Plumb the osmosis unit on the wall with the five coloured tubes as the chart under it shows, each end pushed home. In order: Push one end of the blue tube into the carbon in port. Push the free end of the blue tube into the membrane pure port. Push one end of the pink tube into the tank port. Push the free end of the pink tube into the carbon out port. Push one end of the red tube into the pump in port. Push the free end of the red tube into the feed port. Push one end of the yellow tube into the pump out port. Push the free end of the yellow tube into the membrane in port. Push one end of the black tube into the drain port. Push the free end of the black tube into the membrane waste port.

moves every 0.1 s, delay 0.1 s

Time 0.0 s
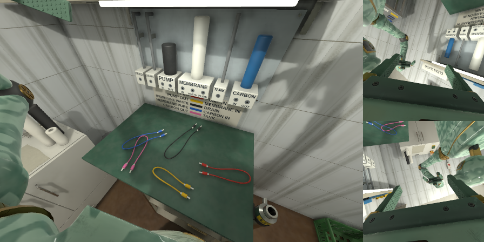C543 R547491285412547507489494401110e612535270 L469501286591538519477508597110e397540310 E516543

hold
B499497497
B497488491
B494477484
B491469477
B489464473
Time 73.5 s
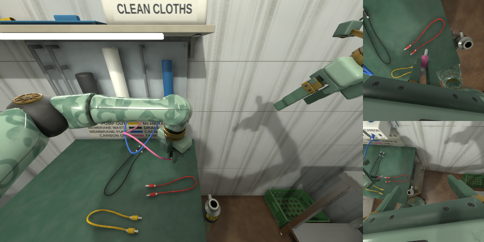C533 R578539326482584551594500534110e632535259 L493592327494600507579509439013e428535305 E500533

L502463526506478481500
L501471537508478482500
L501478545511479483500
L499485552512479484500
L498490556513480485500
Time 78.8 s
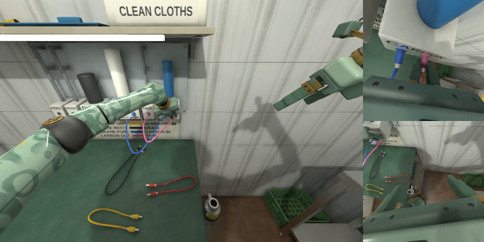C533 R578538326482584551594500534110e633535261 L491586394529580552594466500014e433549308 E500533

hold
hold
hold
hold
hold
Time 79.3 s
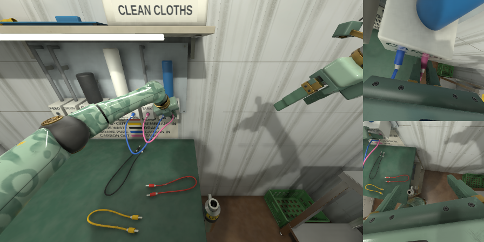C533 R578538326482584551594500534110e633535260 L490586393529581551594466500013e432549307 E500533

L501503500
L501503496
hold
hold
hold
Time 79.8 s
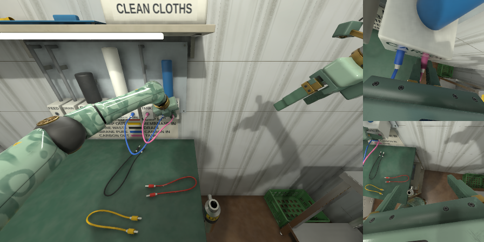C533 R578539326482584551594500534110e632535259 L490586391529580552594466500013e430549305 E500533

hold
hold
L500499499500500500500
hold
hold
hold
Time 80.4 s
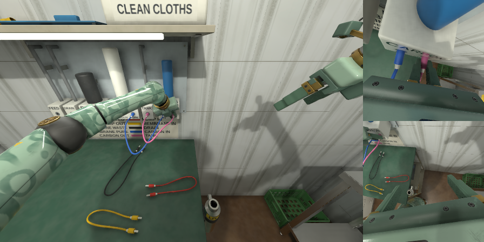C533 R578539326482584551594500534110e632535259 L490586392529580552594466500013e430549306 E500533

L500499499
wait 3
L500501497499500500500
L500502496
hold
L500502496499501500506
hold
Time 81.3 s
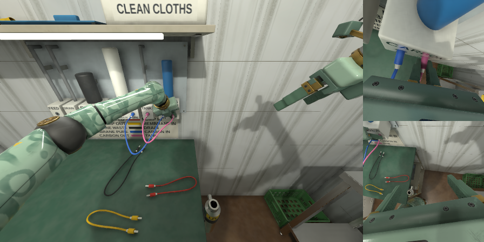C533 R578539326482584551594500534110e632535259 L490586391529580552594466500013e429549306 E500533

L500501496499500500509
hold
L500501496499500500510
hold
L499499499
hold
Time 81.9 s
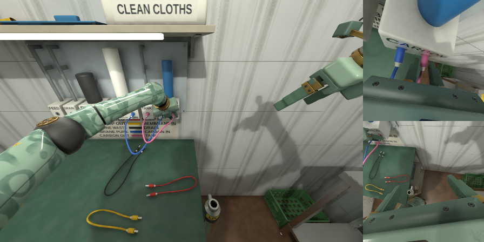C533 R578539326482584551594500534110e632535259 L490586391530580552594465500024e429549306 E500533

hold
L500499500501500500500
hold
L499499499
L499499499500500500504
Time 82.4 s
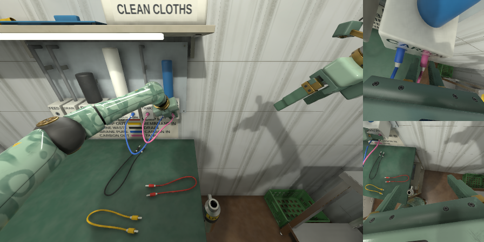C533 R578539326482584551594500534110e632535259 L490586391530580552594465500024e429549306 E500533

L499498499
L499496498
L498489495
L496483489500500500504
L495478476
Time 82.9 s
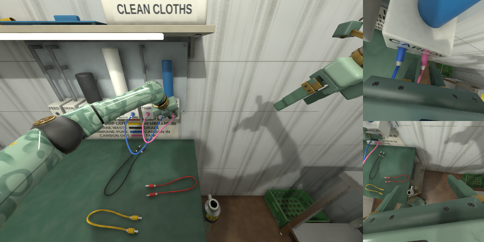C533 R578539326482584551594500534110e632535259 L489584390530580552594466500028e427548305 E500533

L493477464500500501500
L487480458500501502500
L481483456500503503500
L471486460501505504500
L463487465501506506500
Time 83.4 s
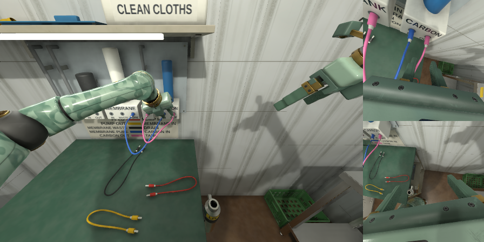C533 R578539326482584551594500534110e632535259 L484572371528580553595468497032e410542301 E500533

L459486468500507507500
L459486468500507507500
L459486468501507507500
L459487469501507507500
L459487469501506507500
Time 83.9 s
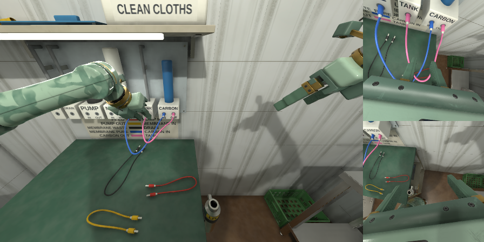C533 R578539326482584551594500534110e632535259 L462565353525581552597480485032e389538287 E500533

L459486468501506507500
L459486468501507507500
L459486469501507507500
L460486470500506507500
L463488472500506506500
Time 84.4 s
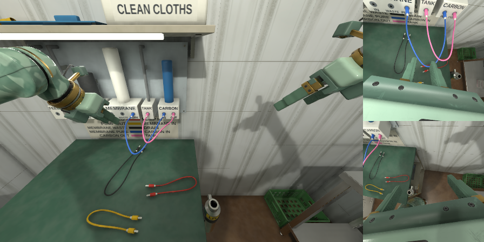C533 R578539326482584551594500534110e632535259 L439557336521583552596493472032e373537267 E500533

L472491478500505505500
L480493485500503504500
L489496493
hold
L500500500
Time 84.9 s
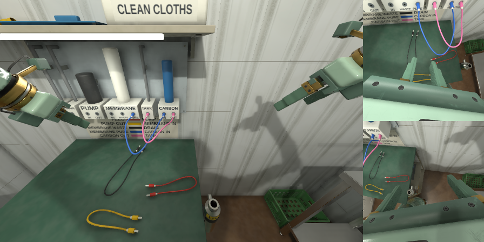C533 R578539326482584551594500534110e632535259 L426553325519584552594500465032e367538253 E500533

hold
B500499500
B500493500
B500481500
B500469500
